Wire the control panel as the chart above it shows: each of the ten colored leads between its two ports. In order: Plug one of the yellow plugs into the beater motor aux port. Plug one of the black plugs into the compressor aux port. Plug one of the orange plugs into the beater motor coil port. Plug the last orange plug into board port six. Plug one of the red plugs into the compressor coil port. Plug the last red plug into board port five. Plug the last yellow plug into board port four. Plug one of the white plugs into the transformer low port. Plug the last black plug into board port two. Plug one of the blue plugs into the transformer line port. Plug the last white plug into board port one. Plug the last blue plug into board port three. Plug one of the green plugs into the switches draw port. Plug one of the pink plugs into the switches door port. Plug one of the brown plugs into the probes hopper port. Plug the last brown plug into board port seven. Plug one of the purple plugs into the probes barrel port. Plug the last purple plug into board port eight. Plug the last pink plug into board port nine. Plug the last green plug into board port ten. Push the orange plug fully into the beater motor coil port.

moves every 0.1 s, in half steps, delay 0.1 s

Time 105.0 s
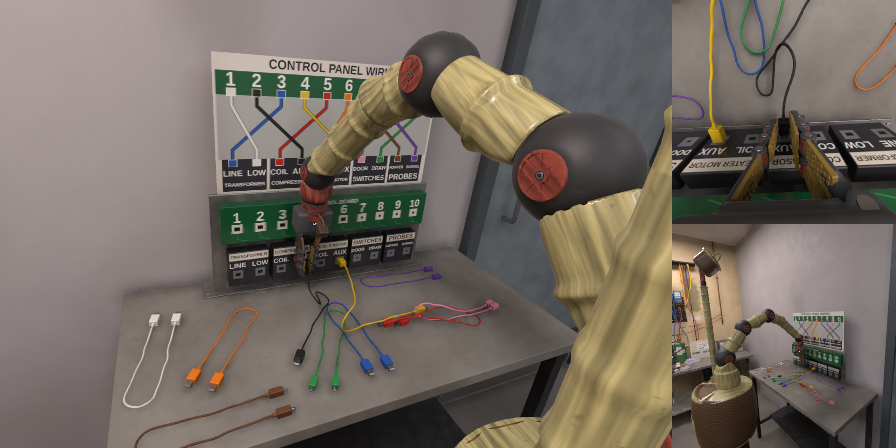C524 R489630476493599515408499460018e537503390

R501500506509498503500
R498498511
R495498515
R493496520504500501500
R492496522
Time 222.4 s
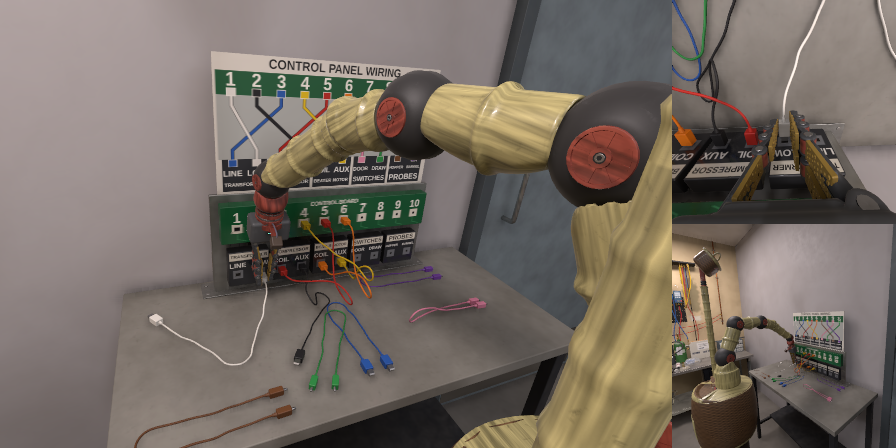C524 R463631462491598519409499459017e529514375

R499498506
R497494509
R497494509
R498496511502500500500
R496496513
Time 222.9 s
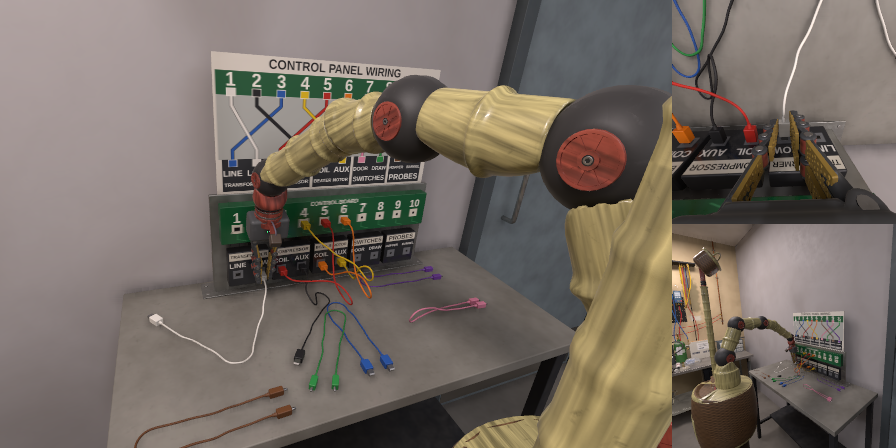C524 R463631464491598518409499459017e528516377

R496496513
R495494515
R493492518505500503500
R491492520
R491490520
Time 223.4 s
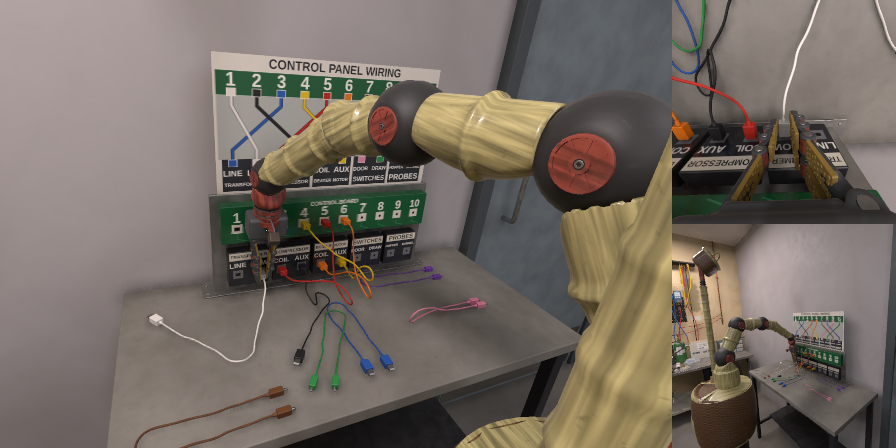C524 R462631465492598518409500459017e527518379

R491488520507500503500
R488486523
R487484527509500506500
R485484531
R502498500500500500500
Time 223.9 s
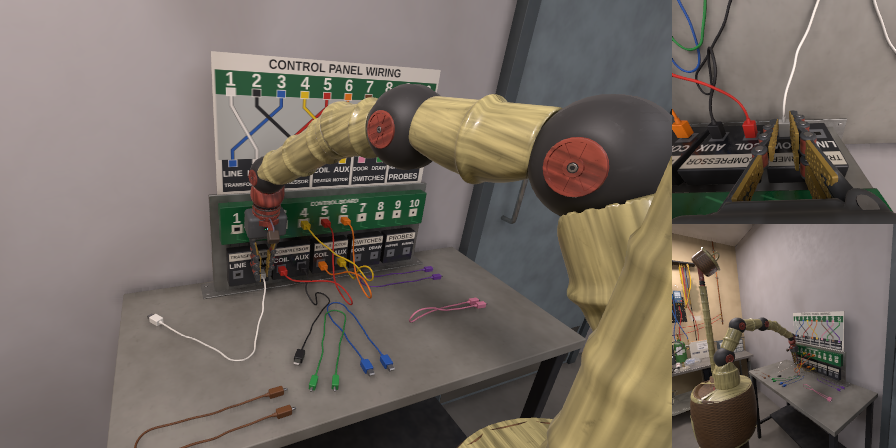C524 R462630466492598517409500459018e526519380

R502498500
hold
hold
hold
hold
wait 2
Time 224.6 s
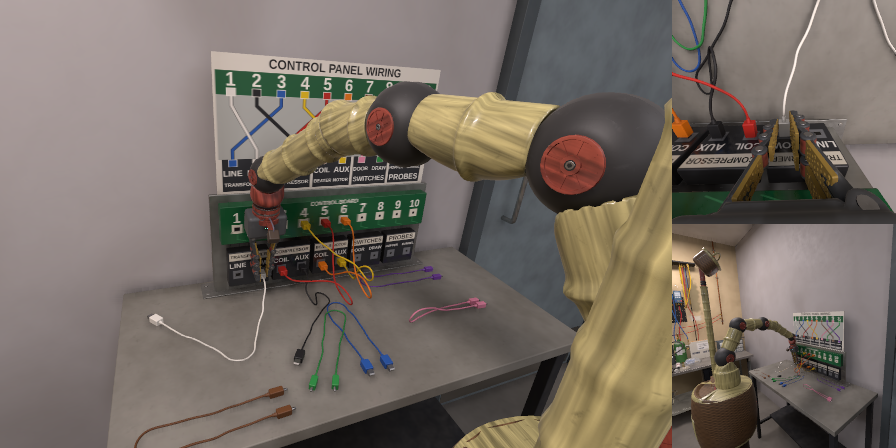C524 R462630466493598517409500458017e527518379

hold
R502498500500502500510
R503496495500502500511
R508492486
R513486473500496500500
R522478455500482500500
R525472447500464500500
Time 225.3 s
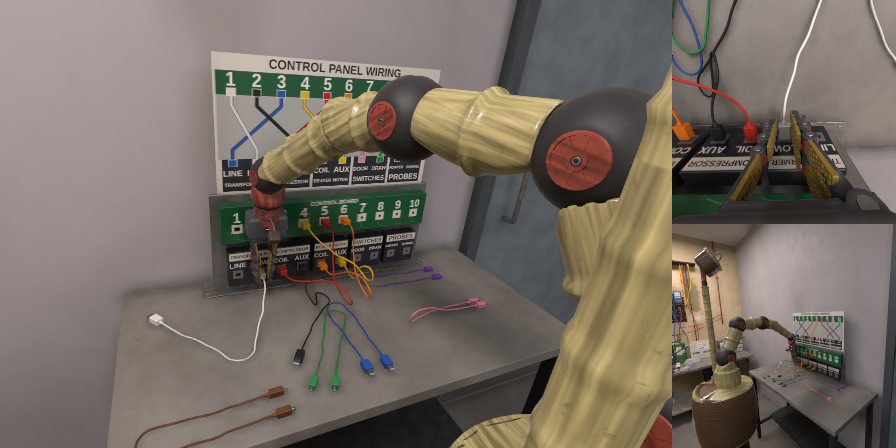C524 R464629462492598517411501454027e529513376

R525476449498448498500
R522484453495436497500
R521488458495432495500
R523488457497430494500
R524488453497432496500
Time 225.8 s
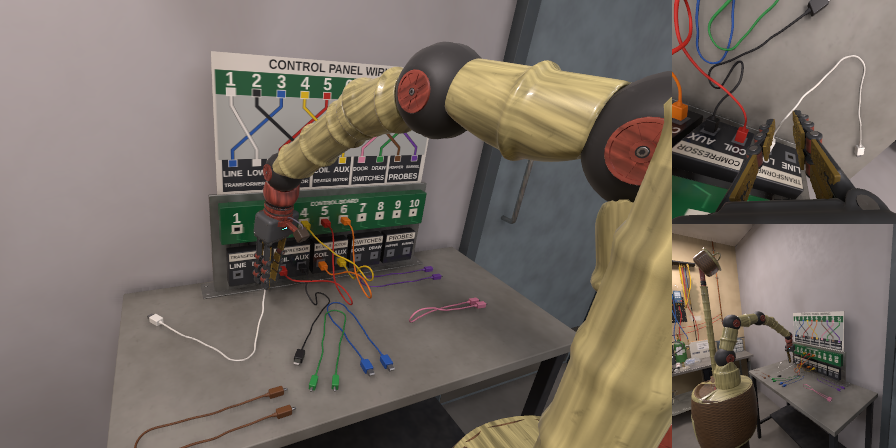C524 R469625451487599510443501418029e534506371

R528488450497432496500
R528490454499432496500
R529494456499430496500
R529498456499430494500
R529500456499432494500
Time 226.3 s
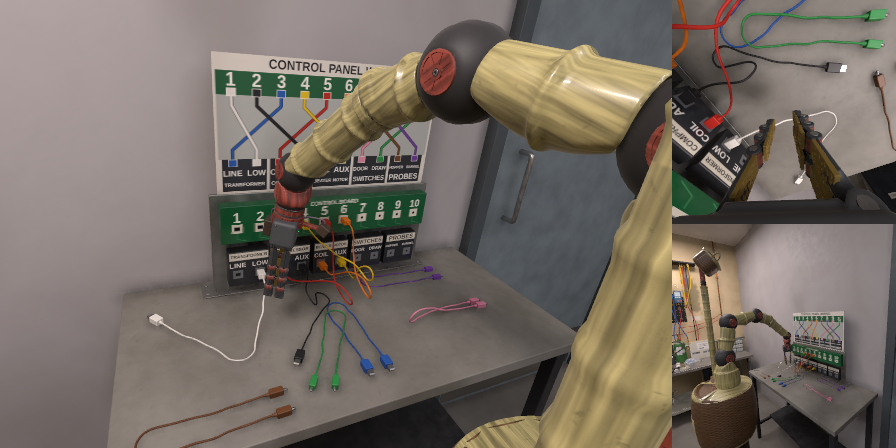C524 R475624439487599501501501400029e539501366

R529502456499432496500
R531506456499432496500
R531508458501432496500
R531510460501432496500
R531512460501430496500
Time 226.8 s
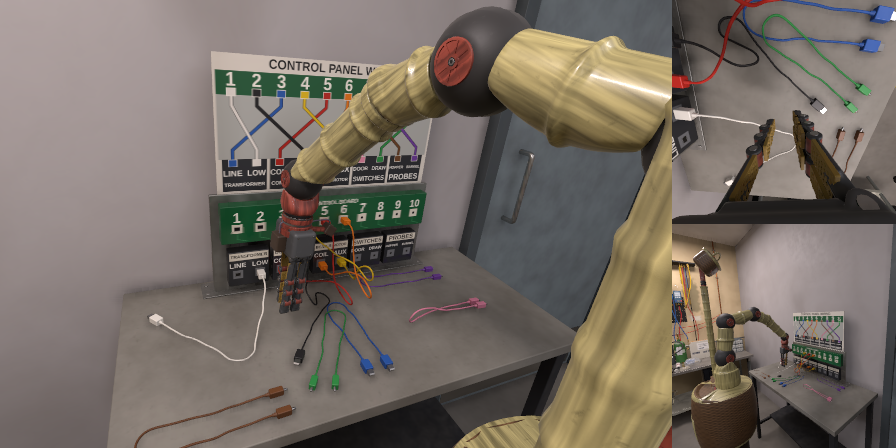C524 R482626428492600495559501419029e541498363

R532514462502430498500
R530516462504432497500
R528518462504434497500
R528524462502446498500
R525528469502460498500
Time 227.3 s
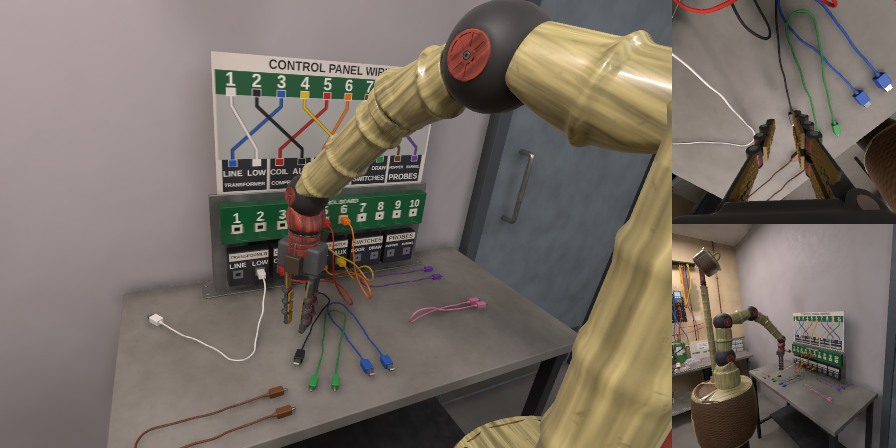C524 R490632418498600495596500471029e543496358

R517526481502478500500
R508522490500492500500
R504510499
R502504500
hold
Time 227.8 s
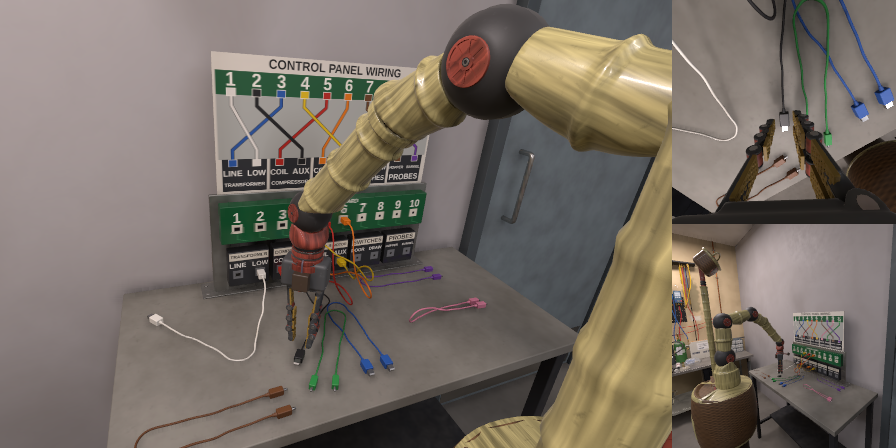C524 R492637416499600495598500480029e543498358

hold
hold
hold
R504500499500498500500
R504504499
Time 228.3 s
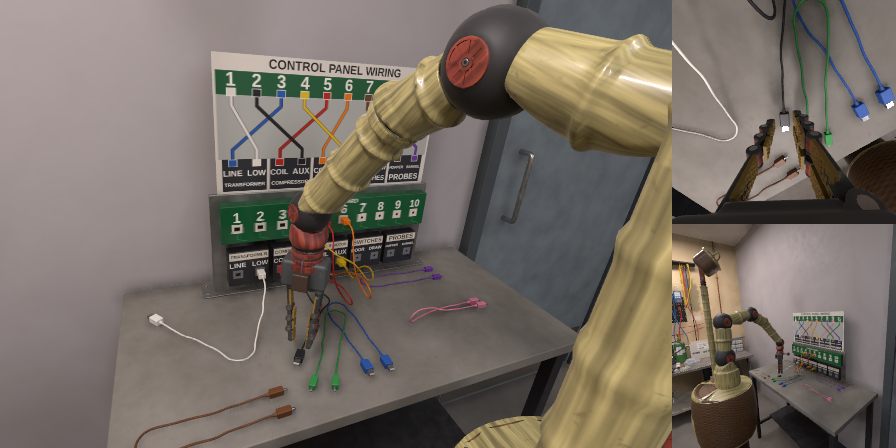C524 R492637415499600495598500481029e543498358

R504512499500498500500
R502518500498498500500
R504526499498496500500
R504528499
R502524498
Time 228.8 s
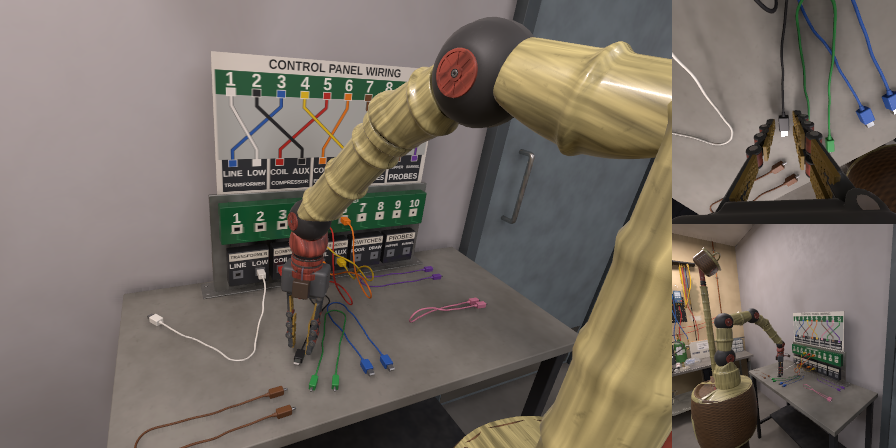C524 R493643416499600493599500483029e541502361

R502518498
R502512498
R504506499
hold
hold
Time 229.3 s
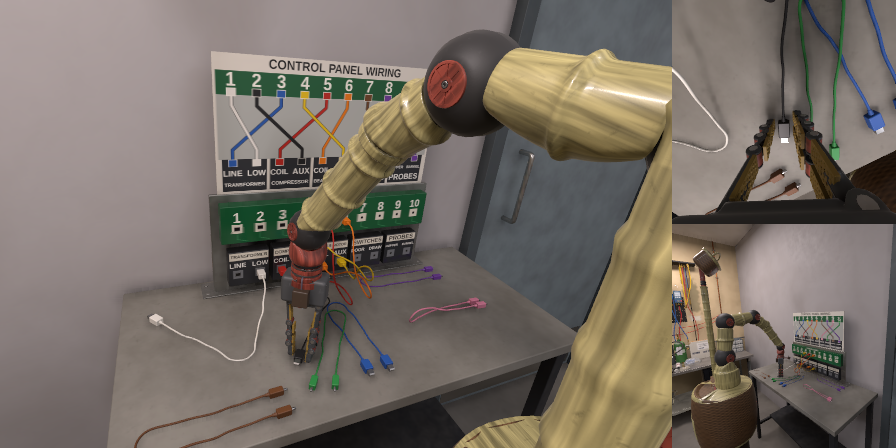C524 R493647416499600494599500483029e540504362

R502496498500500500471
hold
hold
R502496500
hold
hold
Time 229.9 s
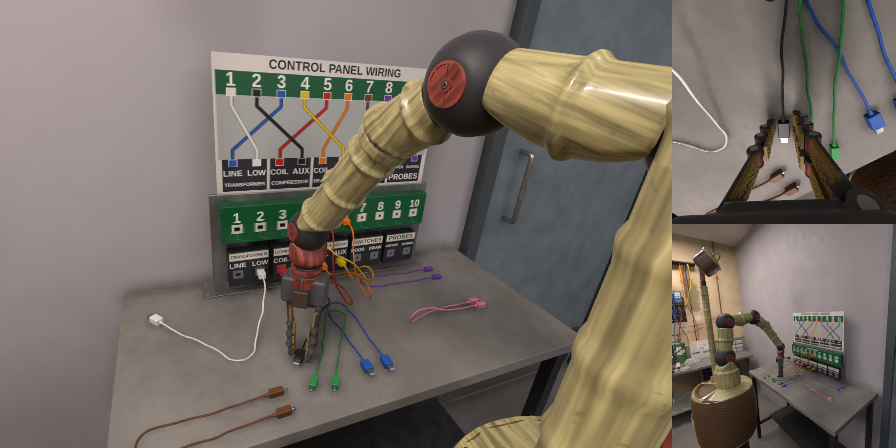C524 R492647415499600494599500483025e540504362

hold
hold
hold
hold
hold
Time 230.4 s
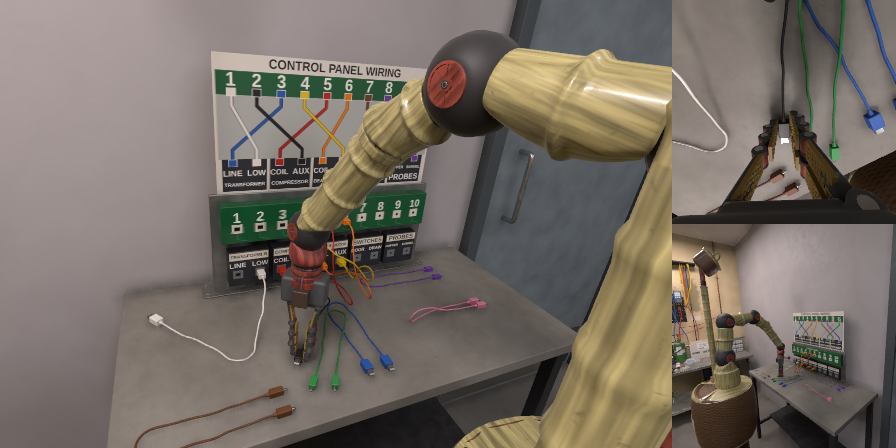C524 R492647416499600494599500483018e540504362

hold
R501484504
R494468511
R472448523500502502500
R452436529500510500500
R443440531500532500500
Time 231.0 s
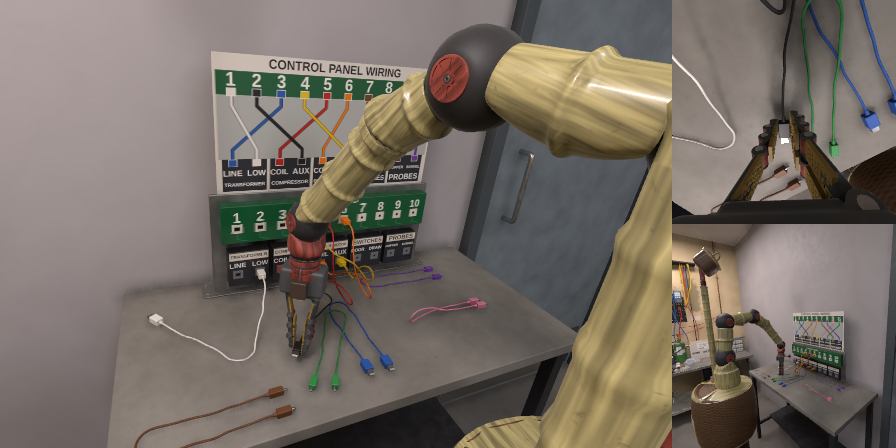C524 R489640419498600494598500482018e539501362

R445454522500554500500
R450464517500564502500
R452464515500566502500
R452466515500568502500
R452468513500568500500
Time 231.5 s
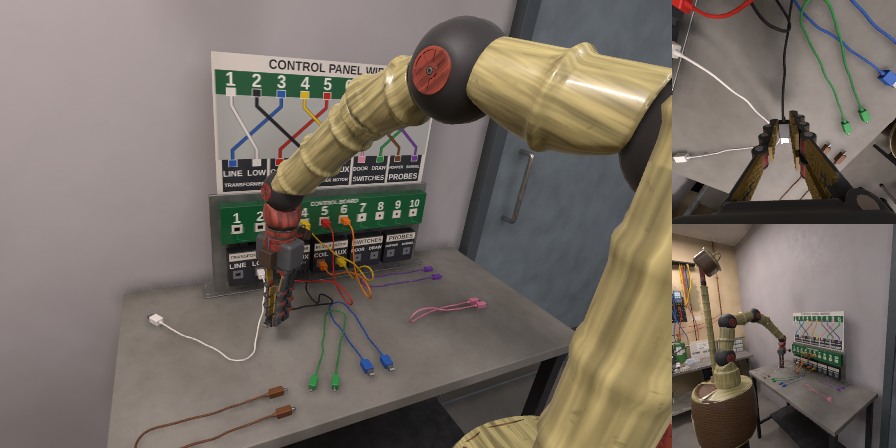C524 R475630424496600495581500442018e535500363

R452468515500566502500
R455466518500566502500
R457464520500568502500
R459460522500568502500
R466458526500566502500
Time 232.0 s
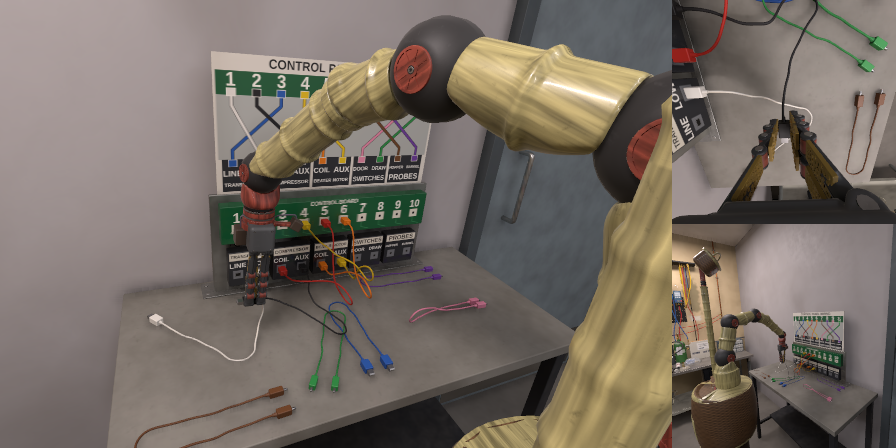C524 R462621429494600498528500404018e530501364

R475456529500566500500
R486454535500568502500
R499454537500568500500
R511454541500566502500
R521456539500566500500
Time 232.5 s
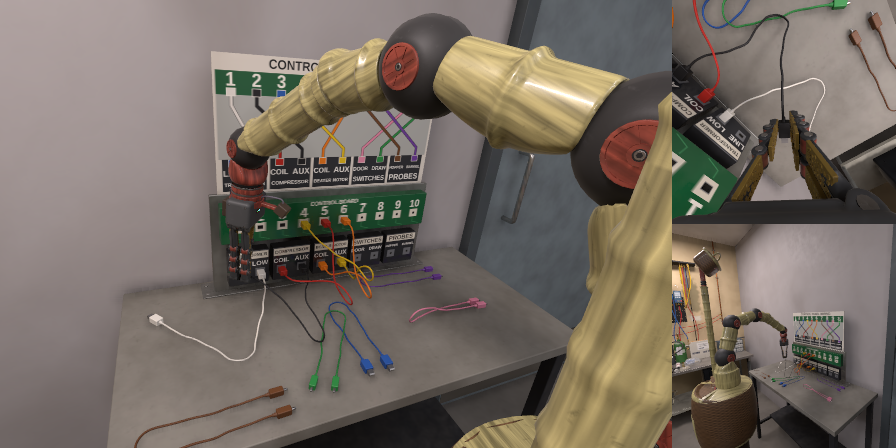C524 R457611438494600502468500405018e528500367

R529460537500568500500
R531460539500568500500
R530464541500566500500
R526468544500564500500
R519474547500550500500
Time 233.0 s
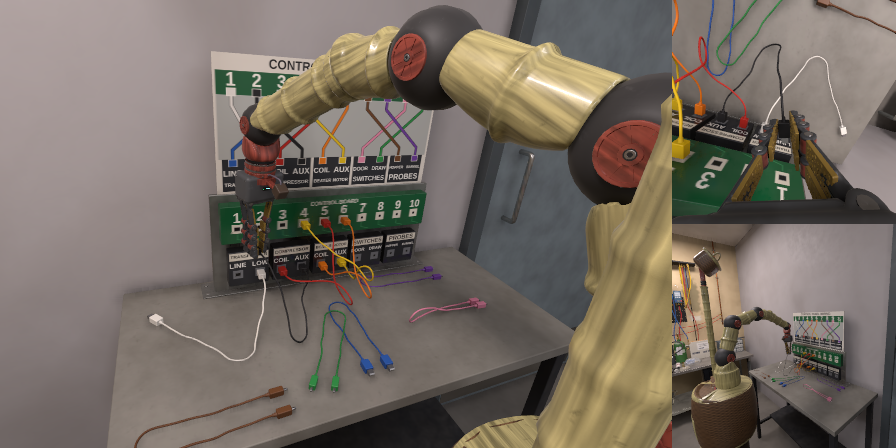C524 R463602448496600504424500435018e531498369

R511482547500534500500
R503488538500518500500
R499494529502508500500
R499496516
R499494508
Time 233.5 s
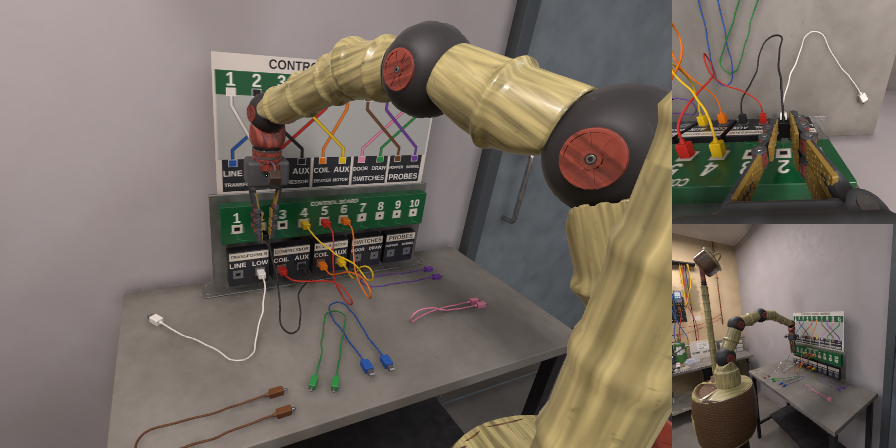C524 R464599460498600505409500459018e529502376

R502496502500500502500
R502496500
Re493540507
Re493540507
Re493536507
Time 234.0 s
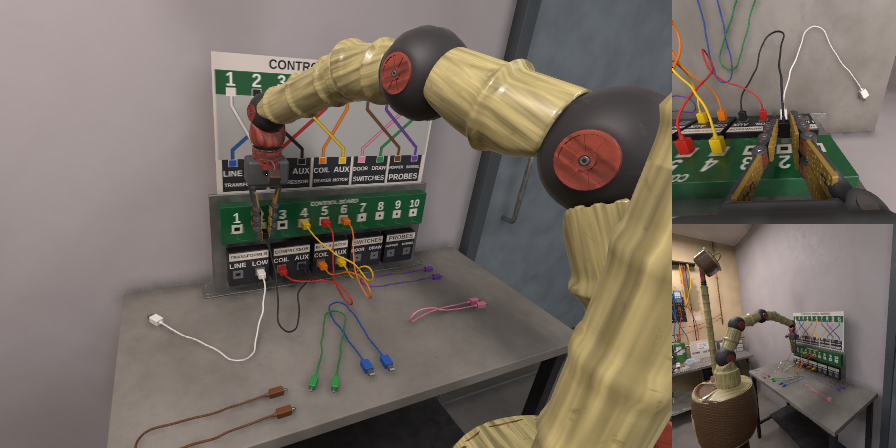C524 R464599461497600505409499459018e529503376

hold
hold
hold
R504496499
R502496502498502498500
R503496504
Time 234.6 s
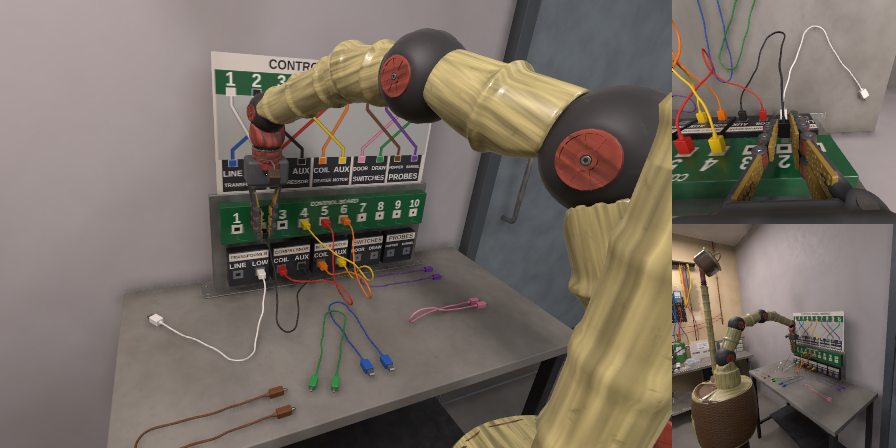C524 R464599461497600505409500459018e529503376

R501496506498502498500
Re493538516
R502496502
R504496499500500500500
Re492526514
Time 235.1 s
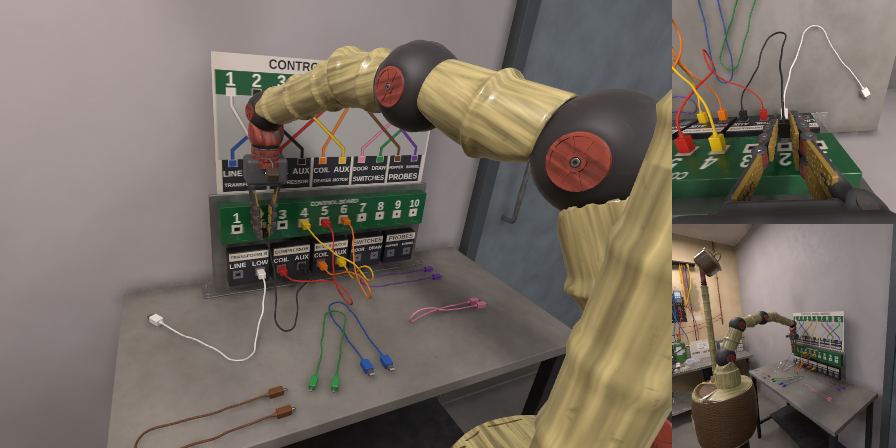C524 R463599462498600504408500460018e528506378

R502496500
hold
hold
hold
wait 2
R502494502
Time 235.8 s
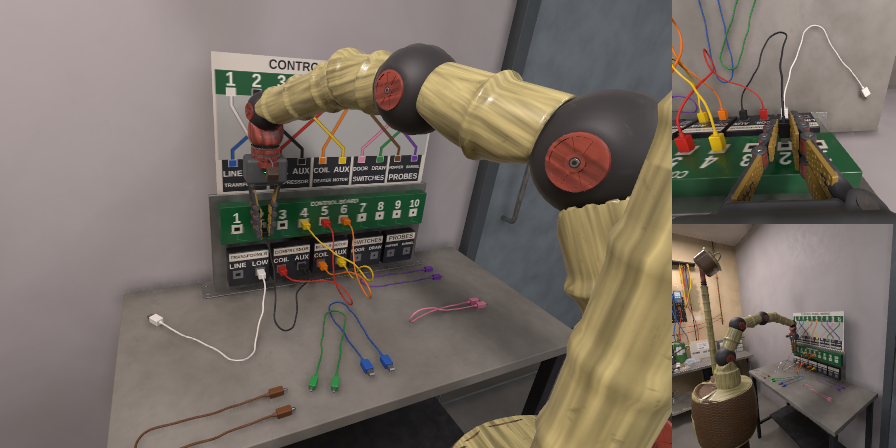C524 R463599462499600503408500460018e528507378

R501494506498500502500
R499496508
R497496509
R497496509
R499496508
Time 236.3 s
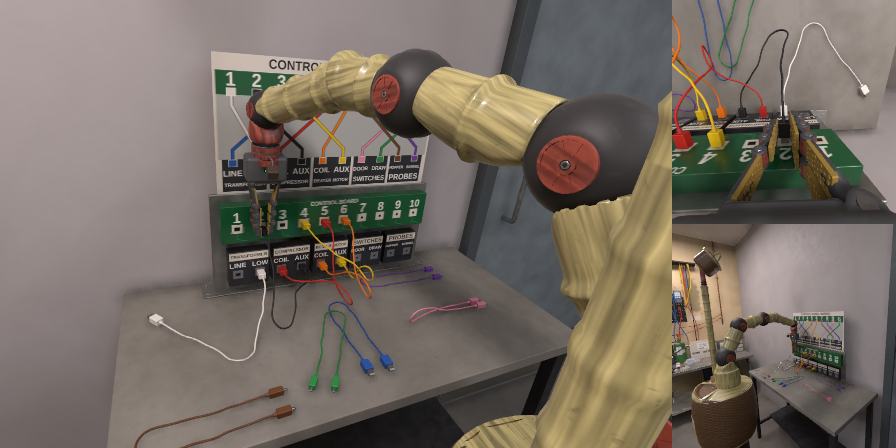C524 R462599465498600502408499460018e527509381

R497496509502500500500
R498496511
R496494513
R497494515
R495492517505500503500
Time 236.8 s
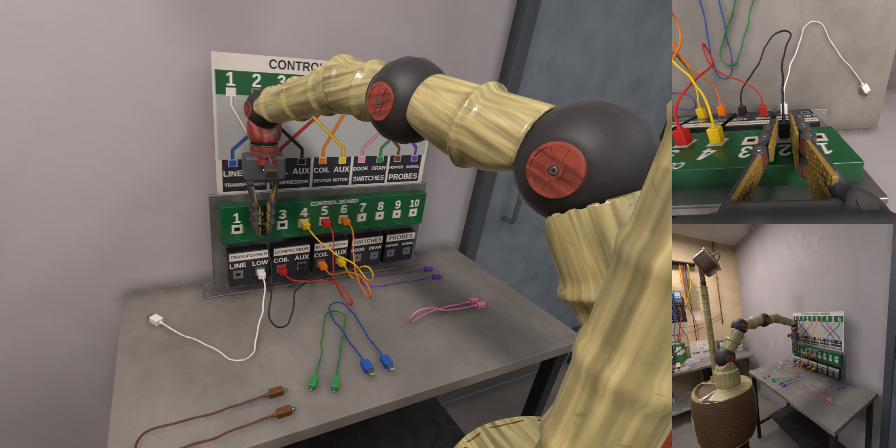C524 R462598466499600501408500460018e526512383

R493492520
R494490521507500505500
R493488520
R492488524509500504500
R491486528
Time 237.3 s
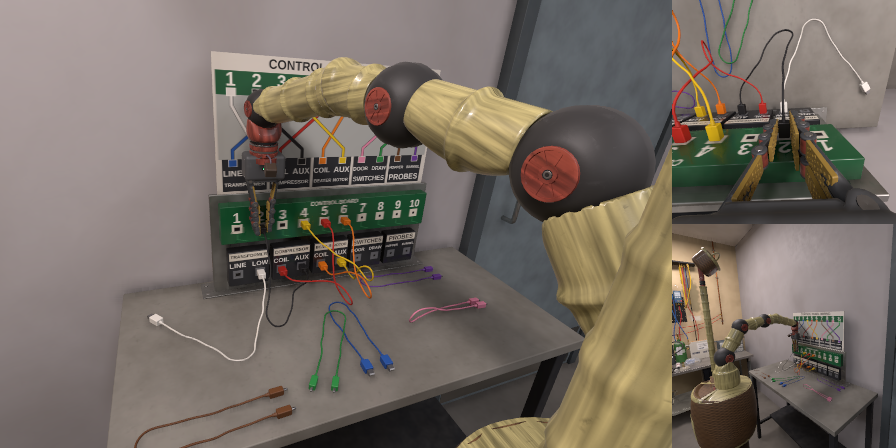C524 R461599467499600502408499460018e525513384

R502498502500500500500
hold
hold
hold
hold
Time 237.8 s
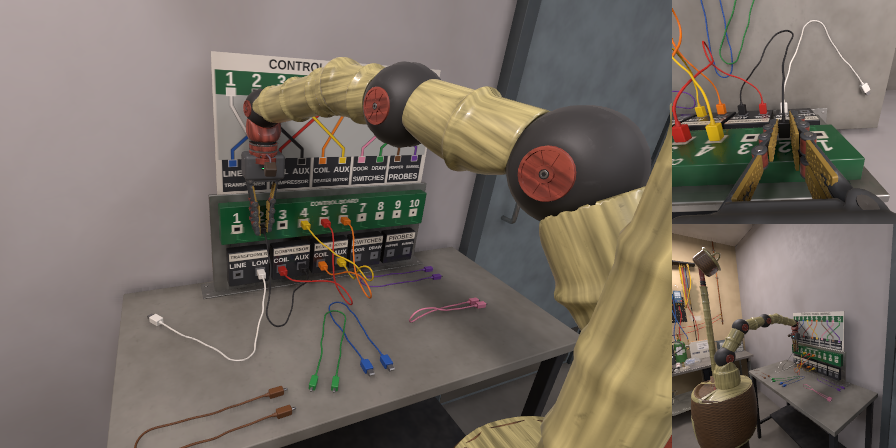C524 R461599467499600501409500460018e525512384

hold
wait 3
R502498500500500502510
R503494495500500502511
R506486489
R513478479500498500500
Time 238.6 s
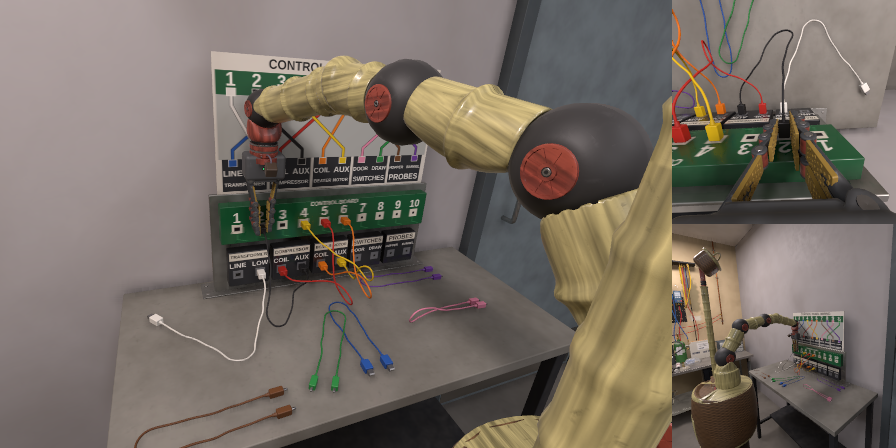C524 R461599467498600501409499460018e526512383

R525468461502484500500
R536470451502468502500
R544482449503452504500
R546500453501440504500
R547512457499434504500
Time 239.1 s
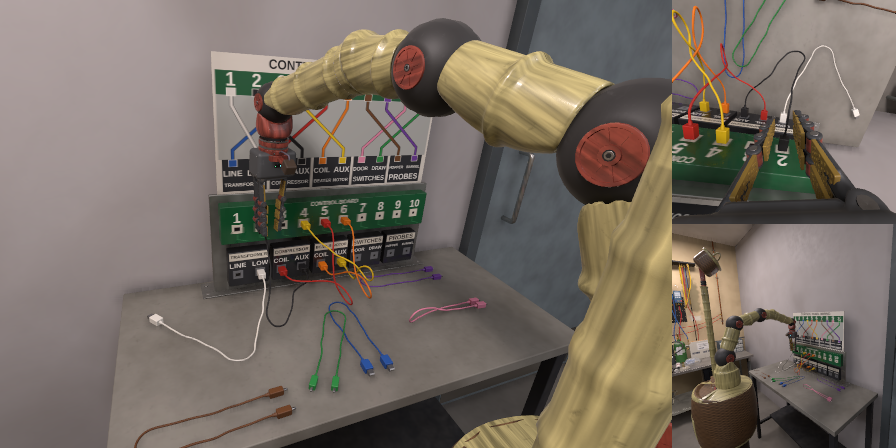C524 R469594457496600503422499437029e533500374

R548516461499434504500
R547520459499436504500
R549522458501436504500
R549522458498434502500
R548524461498434502500
